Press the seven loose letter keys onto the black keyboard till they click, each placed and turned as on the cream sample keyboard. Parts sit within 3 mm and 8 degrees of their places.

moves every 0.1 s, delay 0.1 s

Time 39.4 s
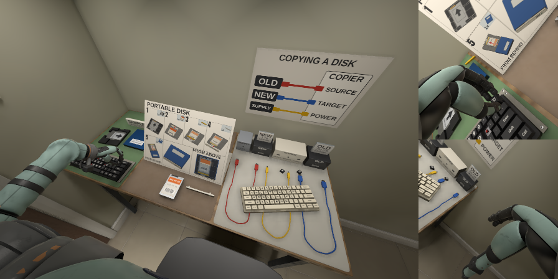C547 R637598253500600500531500595081t513490603i518589604m503590605e613593172 L396639344501600500455500411011t513473605i521450606m505449606e379590252 E519543

L490499505500475501500e502505495
L490499504501476500500
L490499504500476500500
L489499505500475500500
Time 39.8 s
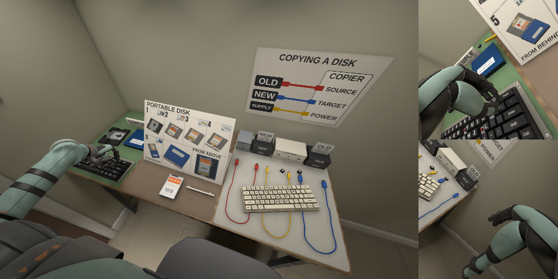C547 R637598253500600500531500595081t513490603i518589604m503590605e613593172 L390638346500600500496500400011t513473605i521450606m505449606e379592250 E519543

L489499505500474500500t502494499i499504499m500504498
L489500505500474501500
L489500505500474501500
L489501505500473500500e513516511
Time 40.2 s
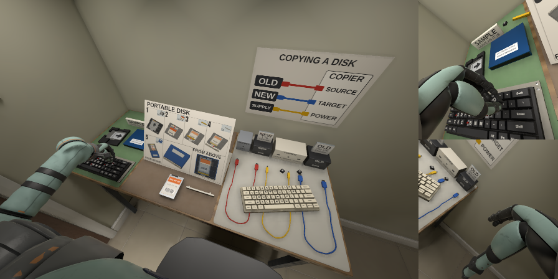C547 R637598253500600500531500595081t513490603i518589604m503590605e613593172 L385639348500600500536500407011t514474605i520450606m505450605e382596253 E519543

L489502505500472500500e515517514
L489503505500473501500e515516516
L490505504499473501500
L492506503499473500500
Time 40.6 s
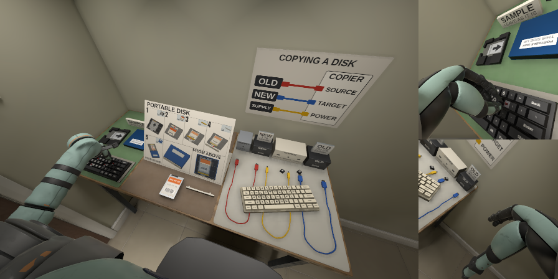C547 R637598253500600500531500595081t513490603i518589604m503590605e613593172 L380641351500600500571500430011t514474605i520450606m505450605e389604260 E519543

L494508503500475500500
L497509501500477501500
L499508500499481501500t500493498m500502499
L500506500499486500500
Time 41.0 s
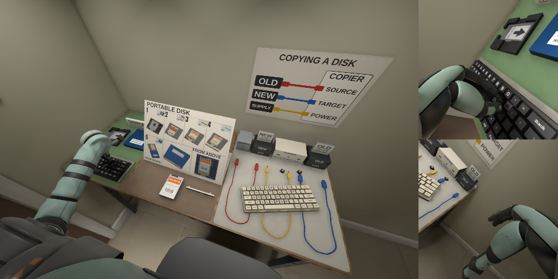C547 R637598253500600500531500595081t513490603i518589604m503590605e613593172 L378644352500600500591500458011t514474605i520450606m505450605e397609267 E519543

L500504499500491500500
L500502499500494500500
hold
hold
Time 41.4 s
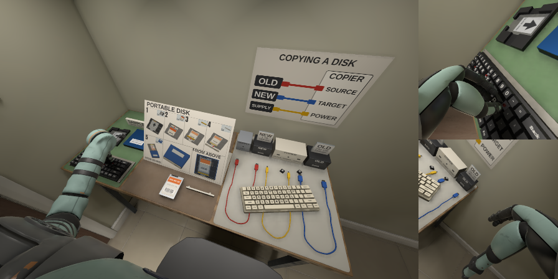C547 R637598253500600500531500595081t513490603i518589604m503590605e613593172 L378646352500600500595500468011t513474605i520450606m505450605e400611269 E519543

hold
L500500499
L500501499
L500503499
L500504499500499500500
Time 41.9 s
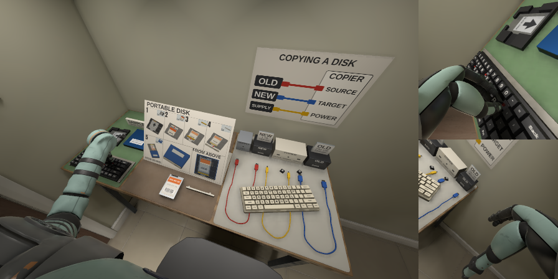C547 R637598253500600500531500595081t513490603i518589604m503590605e613593172 L378647351500600500595500468011t513474605i520450606m505450605e400611269 E519543

L500504499
L500503499
L500502499
Lt500495499i499503499
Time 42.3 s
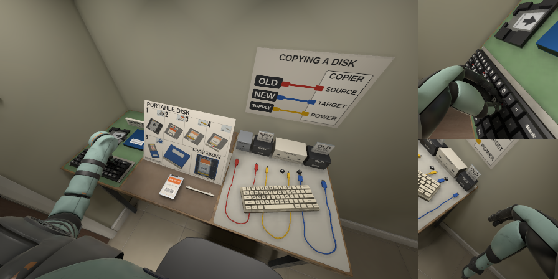C547 R637598253500600500531500595081t513490603i518589604m503590605e613593172 L378649351500600500595500469011t513474605i520450606m505450605e401612269 E519543

Lt500498500i500501500m500501500
L500499499t500501500i500499500m500499500
Lt500501500m500498500
Lt500502500i500498500m500498500
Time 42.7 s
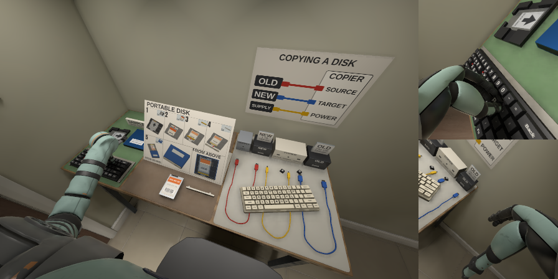C547 R637598253500600500531500595081t513490603i518589604m503590605e613593172 L378649351500600500595500469013t513475605i520449606m505449605e401612269 E519543

Li500498500m500498500
Li500498500
hold
hold
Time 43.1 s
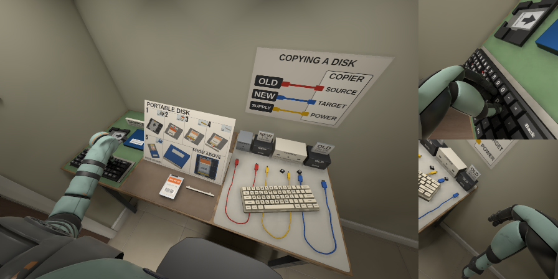C547 R637598253500600500531500595081t513490603i518589604m503590605e613593172 L378649351500600500595500469017t513476605i520446606m505447605e401612269 E519543

hold
L500498499
L501497499t500494499i500504499m500503500
L501497499t500492499i500506499m500505500
Li500506500m500505500
Lt500495500i500504500m500505500
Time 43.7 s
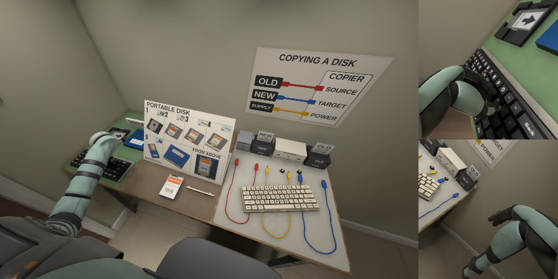C547 R637598253500600500531500595081t513490603i518589604m503590605e613593172 L379649351500600500595500469010t513472605i520450605m505449605e401612269 E519543

Lt500496500i500505500m500505500
Lt500496500i500505500m500505500
Lt500495500i500505500m500505500
L500500499t500497499i499502499m500502499
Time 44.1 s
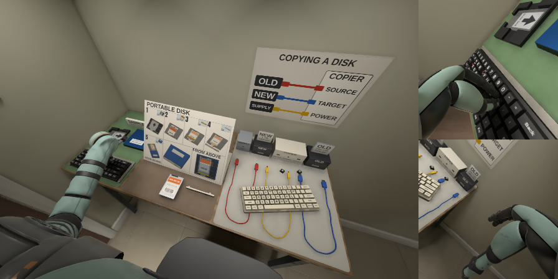C547 R637598253500600500531500595081t513490603i518589604m503590605e613593172 L379649351500600500595500469000t513466605i521456606m505456605e401612269 E519543

L500501499t500492497i498504498m500504498
L500502499
L500503499500501500500t500496499i500503499m500503499
L499504499t501493498i499504499m499503499e496497499
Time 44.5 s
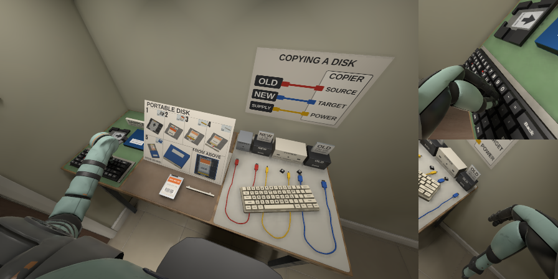C547 R637598253500600500531500595081t513490603i518589604m503590605e613593172 L379649351500600500595500468000t513464604i520457605m506458605e401612269 E519543

L499505500
L499504500
Lm500503499
hold
hold
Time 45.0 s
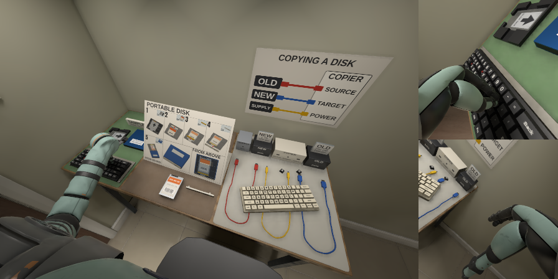C547 R637598253500600500531500595081t513490603i518589604m503590605e613593173 L378650351500600500595500468000t512465604i519459605m505459605e400611269 E519543

L500497499499501500500t501495498i500501499m500501499
L503489499499503500500t501503500i501494501m500493501
L512479498500508500500t500512500i501487500m500486500
L524474496500514500500t500515500i501486500m500485500
L538475494500519500500i500488500m500489500
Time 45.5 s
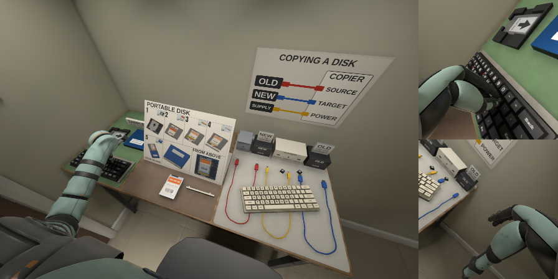C547 R637598253500600500531500595081t513490603i518589604m503590605e613593172 L383644350500600500591500459008t513470604i520450605m505449605e400612266 E519543

L548477493500522499500t500507500e499502491
L552479493500524499500e498501493
L553480493500524500500e501502498
L552480493499524500500e503502502
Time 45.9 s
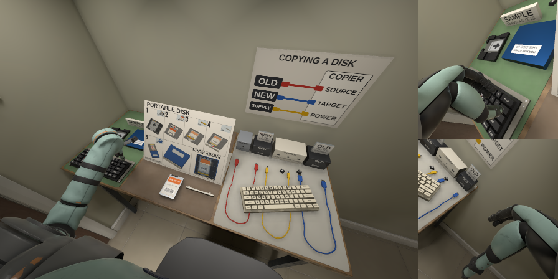C547 R637598253500600500531500595081t513490603i518589604m503590605e613593172 L404634348499600501572501431026t513480604i520441606m505441605e399613263 E519543

L553480493499524499500e504501506
L553480493499524499500e505500510
L553480493499524499500
L553480493500524499500
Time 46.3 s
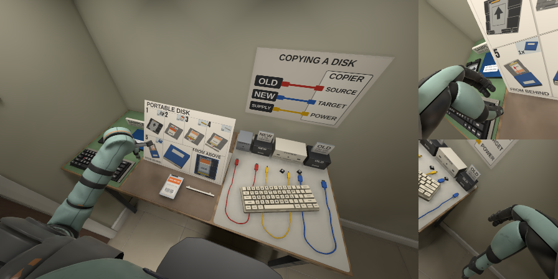C547 R637598253500600500531500595081t513490603i518589604m503590605e613593172 L427626345499600500543500410026t513480604i520441606m505441605e402613267 E519543

L554480493500524499500
L554479493499524499500
L553479493499524499500
L551480493499524499500
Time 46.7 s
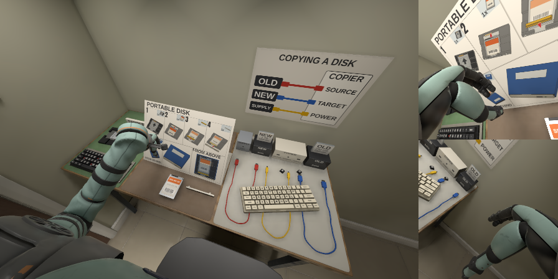C547 R637598253500600500531500595081t513490603i518589604m503590605e613593172 L448618342499600500512500401026t513480604i520441606m505441605e406613275 E519543

L549481494500523499500
L542483495500519499500
L533486495499515499500
L521491496499510499500
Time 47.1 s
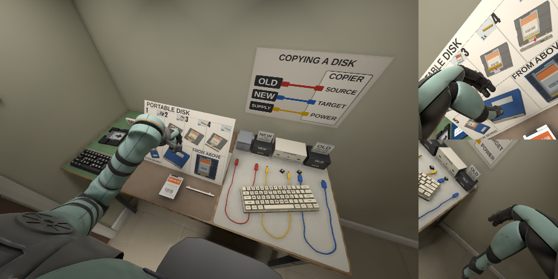C547 R637598253500600500531500595081t513490603i518589604m503590605e613593172 L471610339499600500477500403026t513480604i520441606m505441605e415611289 E519543

L512494498500506499500
L505496499500503499500
hold
hold
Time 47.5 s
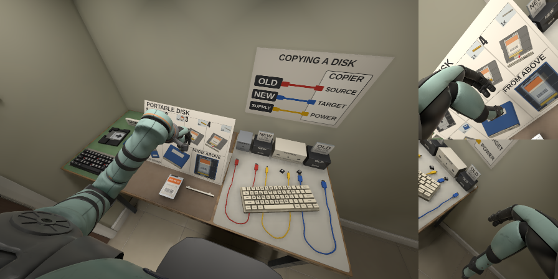C547 R637598253500600500531500595081t513490603i518589604m503590605e613593172 L476608339499600500469500405026t513480604i520441606m505441605e417610291 E519543

hold
hold
hold
L498499499
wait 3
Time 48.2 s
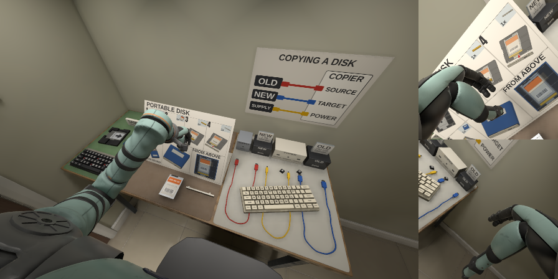C547 R637598253500600500531500595081t513490603i518589604m503590605e613593172 L476609339500600500469500405026t513480604i520441606m505441605e417610290 E519543

R499501499e502491492 L499501499e493496503
R499508499e506479481 L500508500e478489510
R499515500500500500500e506476478 L499517500e469486516
R499521500500500500500e504482482 L498523500e469487516
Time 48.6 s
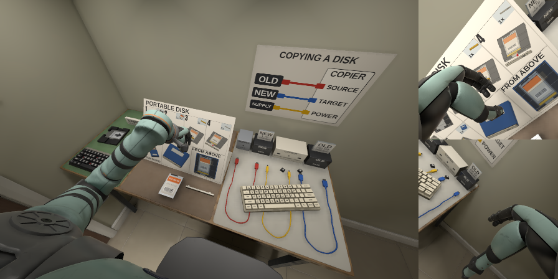C547 R636599252500600500531500595081t513490603i518589604m503590605e613586167 L476609338499600500469500405026t513480604i520441606m505441605e412605292 E519543

R499524500e501490487 L499525500e474488514
R500521500e500496492 L499521500e480490513
R499518499e500500495 L499517499e484491513
R499515498e499500495 L499514498e486488514
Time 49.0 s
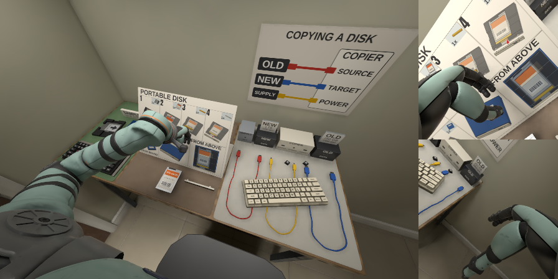C550 R635599248500600499531501595081t513490603i518589604m503590605e613570156 L474610333499600500469500405026t513480604i520441606m505441605e399589293 E519543

R499509498e499498496 L499508499e488484515
R499501499501500500500e499494497 L499500499e492482510
R499498499e500494498 Le497488504
hold
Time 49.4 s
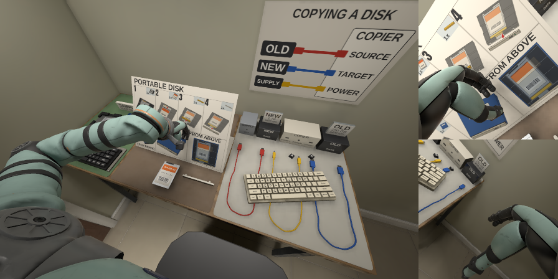C551 R634595244500600500531500595081t513490603i518589604m503590605e612562151 L473605330499600500469500405026t513480604i520441606m505441605e393576295 E519543

L499500498
hold
L499497500
L499490500500501500500
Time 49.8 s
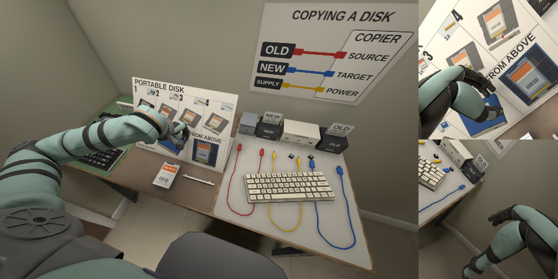C551 R634595245500600500531500595081t513490603i518589604m503590605e612561151 L473605330500600500469500405026t513480604i520441606m505441605e393575296 E519543

L500481499500502500500
L499469499500503500500
L499458499500505500500
L500449499500507500500
